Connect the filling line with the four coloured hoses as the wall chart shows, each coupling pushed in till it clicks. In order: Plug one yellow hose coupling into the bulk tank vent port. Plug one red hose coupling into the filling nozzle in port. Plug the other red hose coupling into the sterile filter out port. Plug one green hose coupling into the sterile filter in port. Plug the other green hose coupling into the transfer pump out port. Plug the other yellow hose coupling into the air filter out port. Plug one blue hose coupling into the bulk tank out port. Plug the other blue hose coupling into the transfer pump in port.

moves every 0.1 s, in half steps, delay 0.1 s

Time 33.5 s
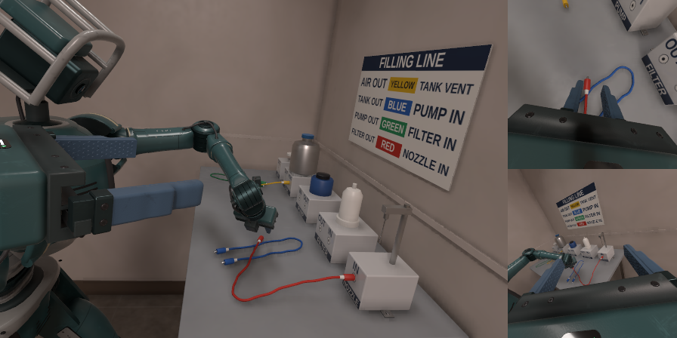C517 R481523323571507570570508429110e438594282 L518611465526572564593499464034e469549491

Le498496502
hold
hold
L505520503500494500490
L508538509500488500488
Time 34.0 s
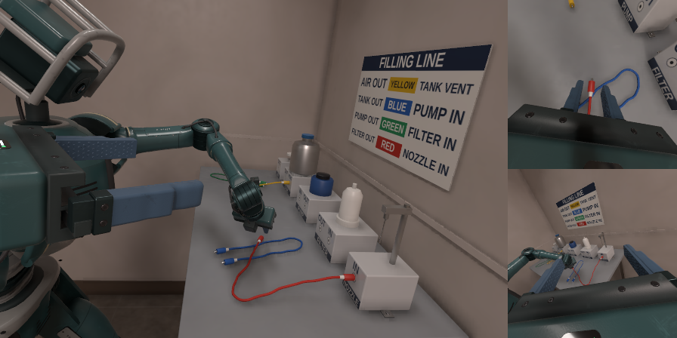C517 R481523323571507570570508429110e438594282 L517611466524572565594500466034e468547492

L507544513500490500500
L504536511
L494522509500498500500
L485510507
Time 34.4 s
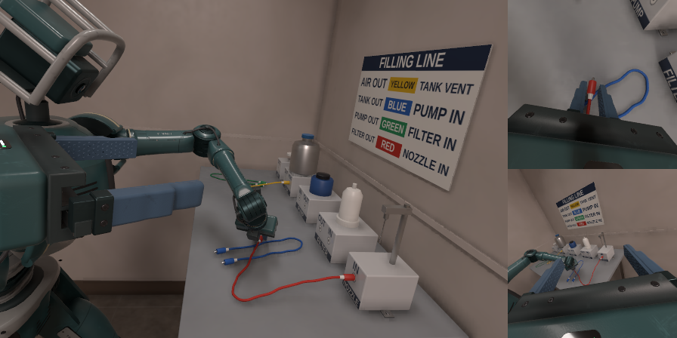C517 R481523323571507570570508429110e438594282 L519620468519572566596500472022e469553490

L487508505
L490510502
hold
L496508501
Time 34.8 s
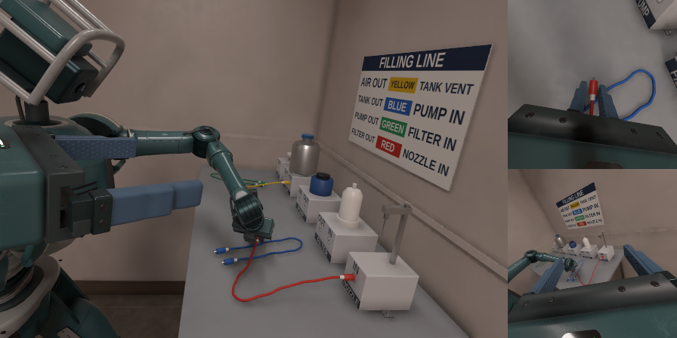C517 R480523323571507570570508429110e438594282 L516621469520572566596499472022e469553492

hold
L496508501500500502478
hold
hold
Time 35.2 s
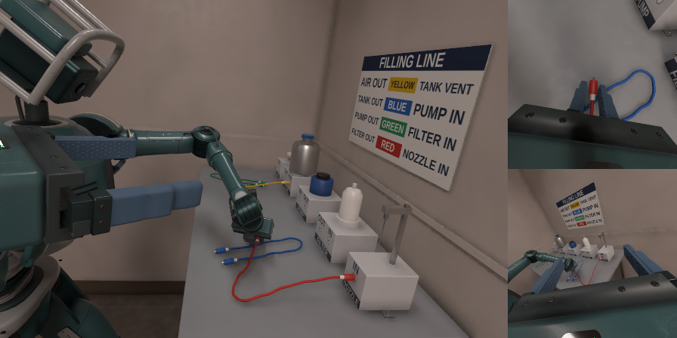C517 R480523323571507570570508429110e438594282 L516621469520572567596499472022e469553492

hold
hold
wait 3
L500498502499508504500
L507488503501516504500
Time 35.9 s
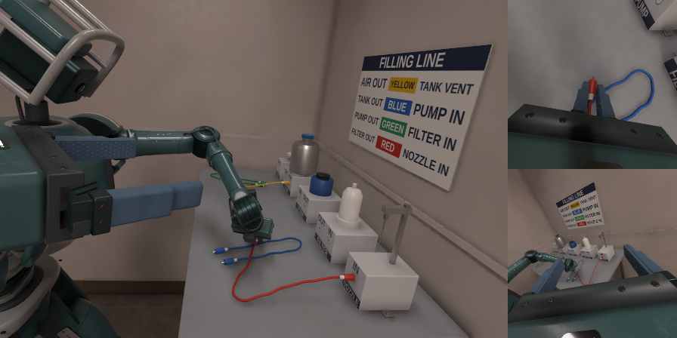C517 R480523323571507570570508429110e438594282 L516621469521572567596498472015e469554492

L517474503500524500500
L525466501502530498500
L529466502502534498500
L533470503502536500500
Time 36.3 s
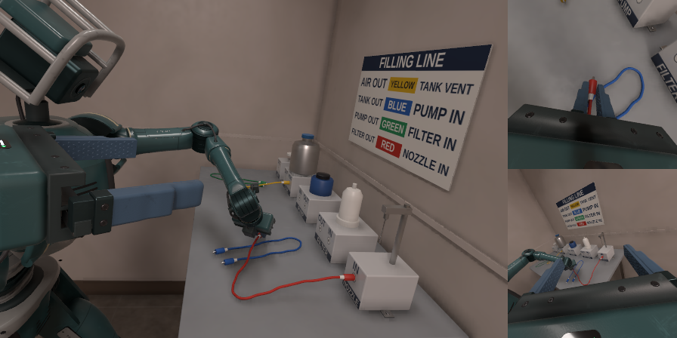C517 R481523323571507570570508429110e438594282 L519617469529572563591499459015e467550495

L537474503502538500500
L539478502502538498500
L542482504500536498500e482480522
L546486503500536498500
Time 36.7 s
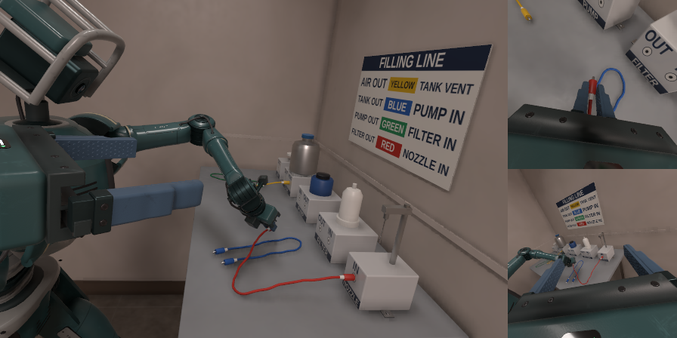C517 R481523323571507570570508429110e438594282 L527611470548570553575500433015e463545500

L547490503502536498500
L548494505502536498500
L548496505500536498500
L546498505500536498500
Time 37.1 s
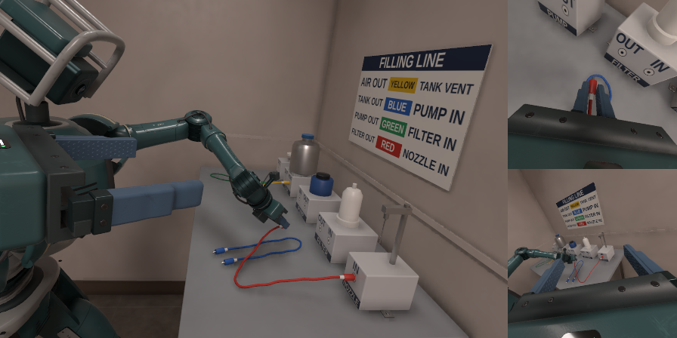C517 R481523323571507570570508429110e438594282 L538608471561569539554500416015e460543504

L546498503502538498500
L546502503502536498500
L543504501500534498500e495502507
L539504502500532498500
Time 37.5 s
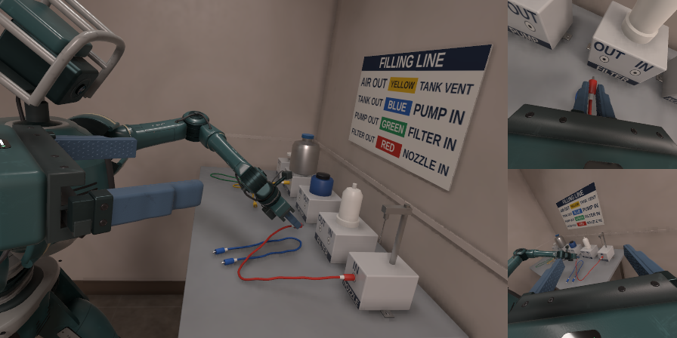C517 R481523323571507570570508429110e438594282 L548608472570569521529500404015e458545508

L529502502500524498500
L518502500502516498500
L510500500
L504500499500502500500
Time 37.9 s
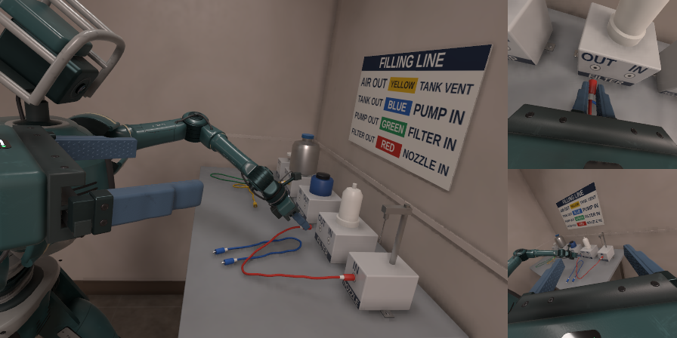C517 R481523323571507570570508429110e438594282 L554609472573568508511500401015e457545509

hold
hold
hold
hold
L511504502
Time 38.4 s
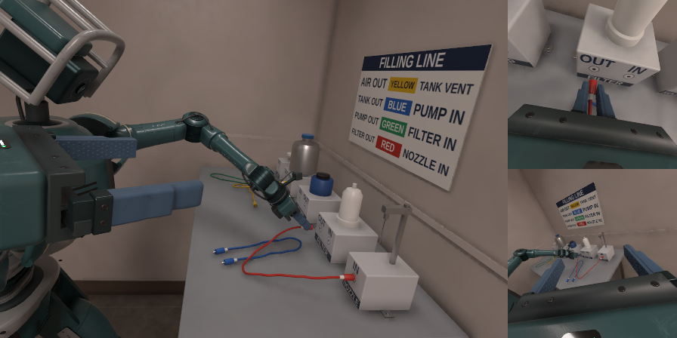C517 R481523323571507570570508429110e438594282 L555609472573568507510500400015e457546509

L522504506500502502500
L522502506
L517500503
L515500501
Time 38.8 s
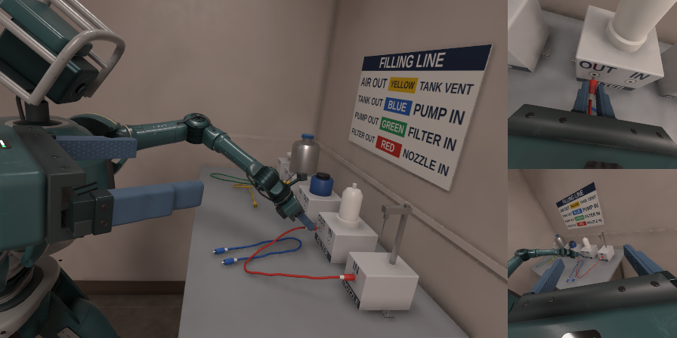C517 R481523323571507570570508429110e438594282 L559610473573568507509500400015e459546507

L516500501
L519500502
L521500502
L521500504
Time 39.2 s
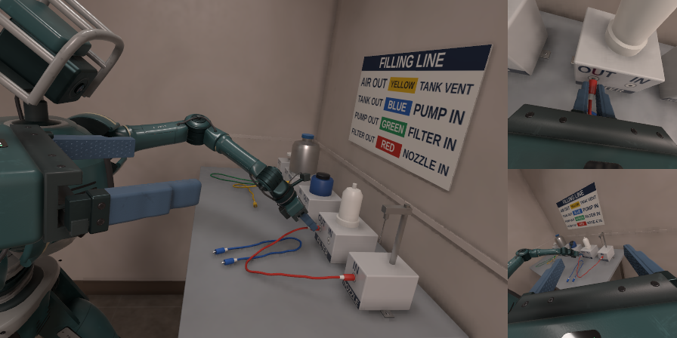C517 R480523323571507570570508429110e438594282 L561610473572569507509500400015e460547505

L521500504
hold
hold
L504498501
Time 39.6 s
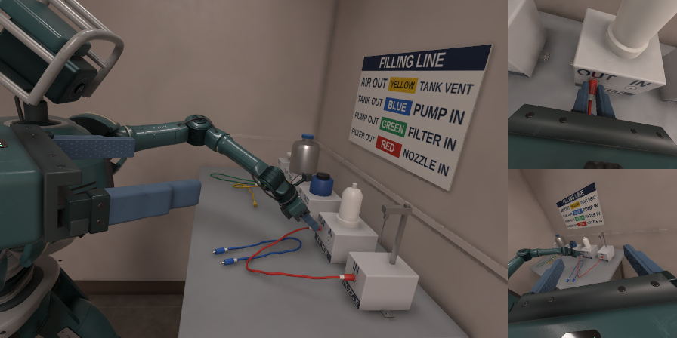C517 R480523323571507570570508429110e438594282 L562610473572569507509500400015e461547504

L496498499
L496498499
L496498499
hold
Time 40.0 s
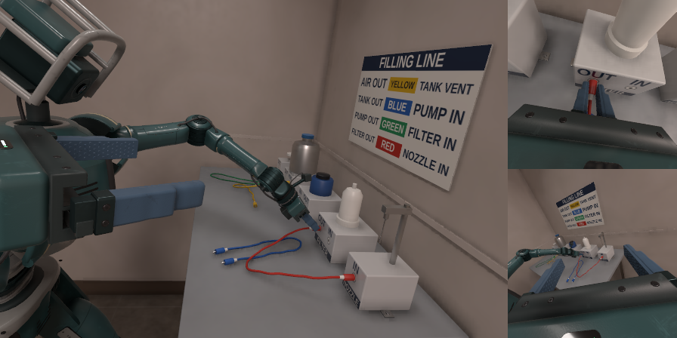C517 R481523323571507570570508429110e438594282 L562610473573568507509500400015e460547505

hold
L496498499500500500519
hold
hold
hold
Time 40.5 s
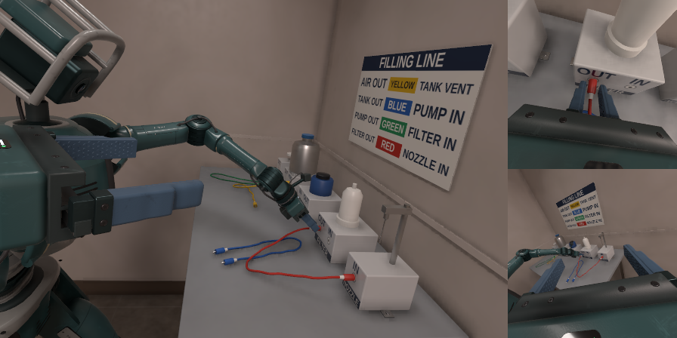C517 R480523323571507570570508429110e438594282 L561610473573568507509500400028e460547505

hold
hold
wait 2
L488482500500502500500e488482511
L473464508500504500500e476470523
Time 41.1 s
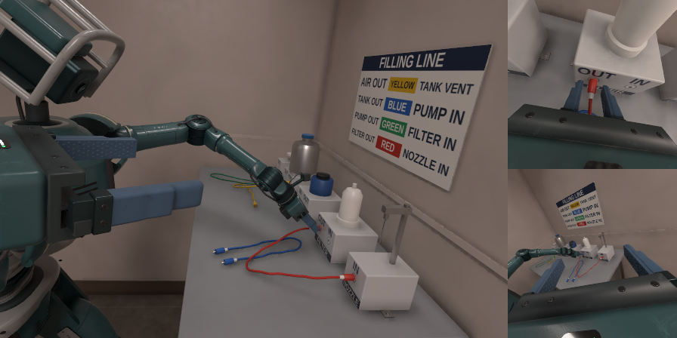C517 R481523323571507570570508429110e438594282 L561610473573568507509500400034e460547505

L457454531500506500500
L448460557500508500500
L449476582498510500500
L454490593498510500500
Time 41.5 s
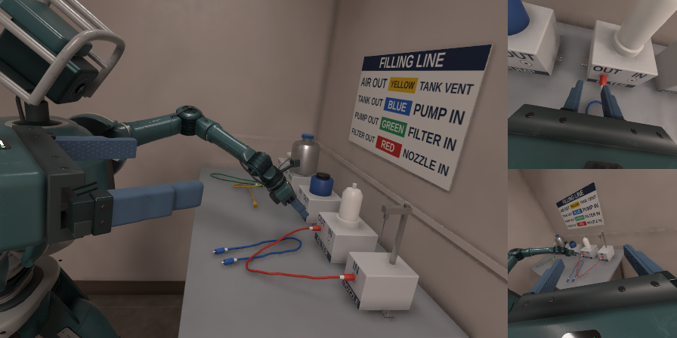C517 R481523323571507570570508429110e438594282 L551600482573568503504500400034e451542514

L457500599500508500500e427500552
L457500601500508500500
L457502599500508500500
L457502601500508500500e426534539
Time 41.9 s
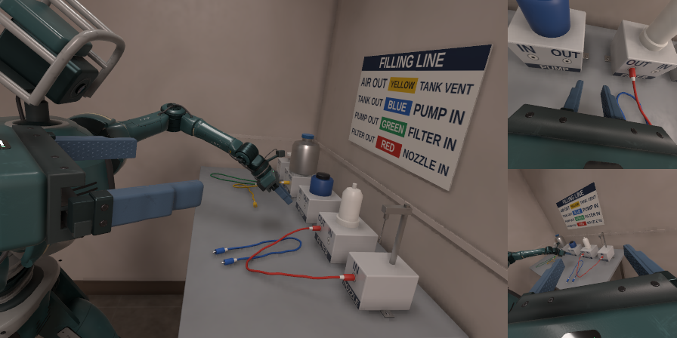C517 R481523323571507570570508429110e438594282 L542600503573568498497500400034e435542526

L457502601500508500500e433534532
L457502601500508502500
L459500598502510500500
L459502598502510500500
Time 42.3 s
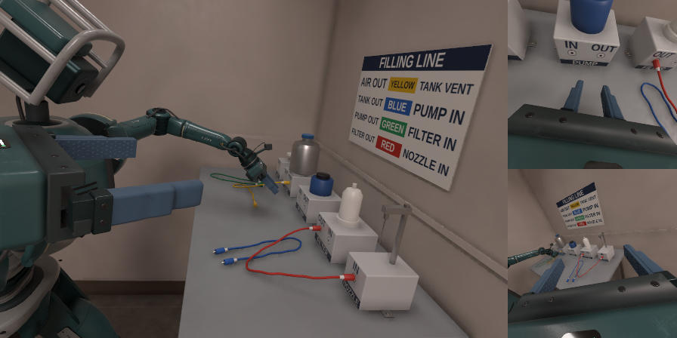C517 R480523323571507570570508429110e438594282 L533600522573568494493499400034e420548533

L457504601500508500500
L459502598500508500500
L460500594502508500500
L462500585502508500500
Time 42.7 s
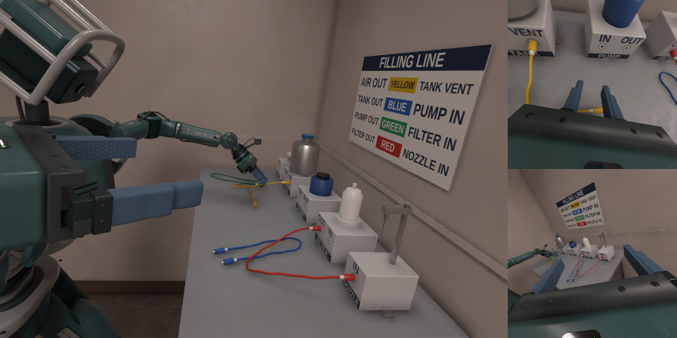C517 R481523323571507570570508429110e438594282 L524601544572568489486499401034e411553536

L472502565500506500500
L483502544500504500500
L492500522
hold
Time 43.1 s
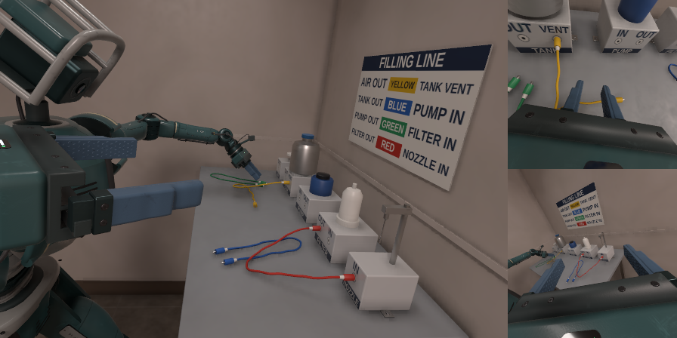C517 R481523323571507570570508429110e438594282 L517601559572568486482500402034e409555536

hold
hold
B500504500
B500509500
B500516500
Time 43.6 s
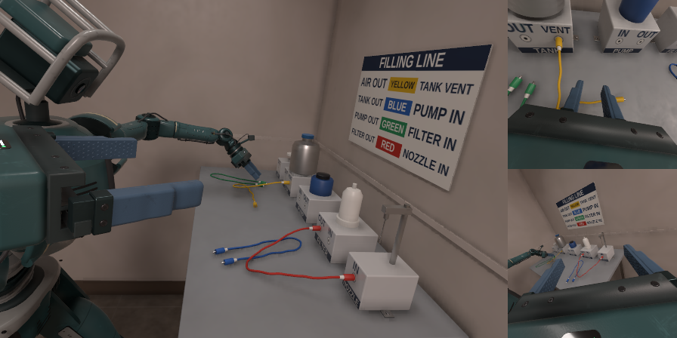C517 R481523323571507570570508429110e438594283 L517601559572568486482500402034e409555536

B500522499
B500527499
B500531499
B500533500
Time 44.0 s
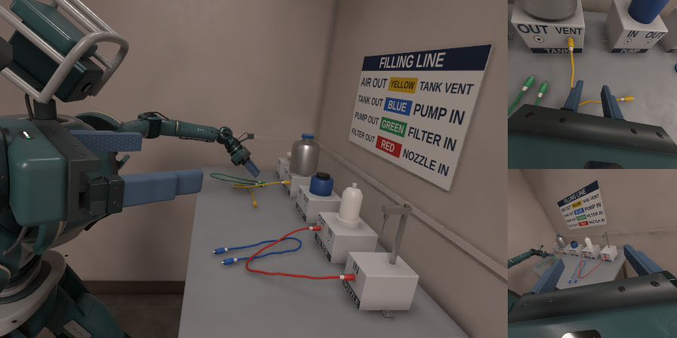C517 R479523332571507570569508428110e436594291 L516601568572568486481500402034e409555545

B500534500
B499534499
B499533499
B500530499
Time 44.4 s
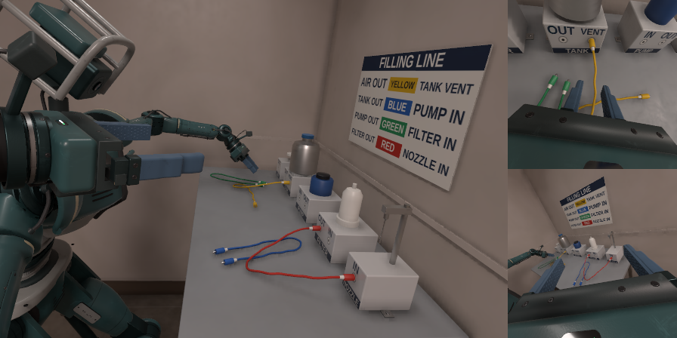C517 R477523346571507570569508428110e434594306 L515601583572568486481500402034e407555560

B500526499
B500521500
B500516500
B500510500
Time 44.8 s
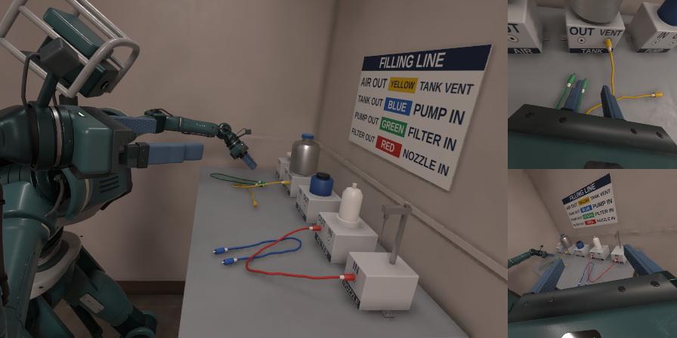C517 R475523358571507570569508428110e432594317 L513601594572568486481500402034e406555571

hold
hold
hold
hold
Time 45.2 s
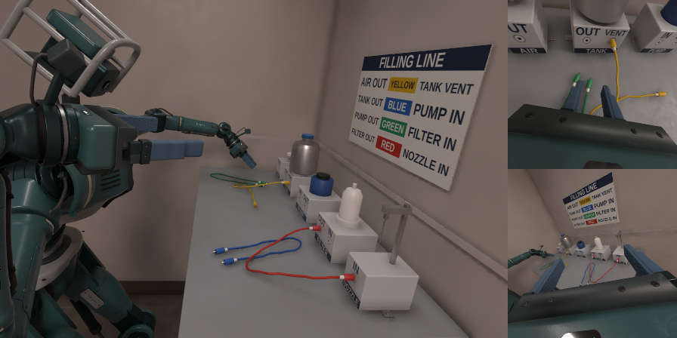C517 R475523360571507570569508428110e432594320 L513601597572568486481500402034e405555574

hold
hold
hold
L508518498500502500500
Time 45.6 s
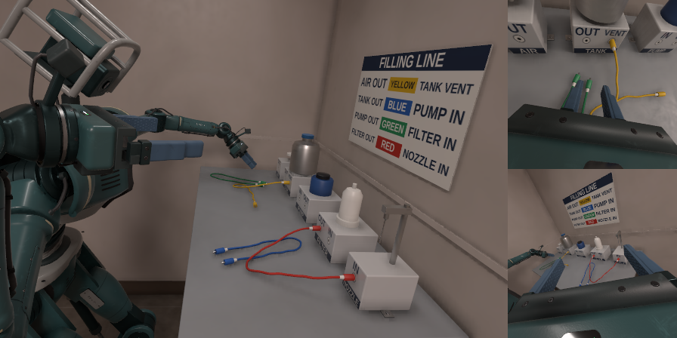C517 R475523360571507570569508428110e432594320 L513601596572568486481500402034e405555574

L516538497
L526556497500504500500
L530566496500506500500
L527566494
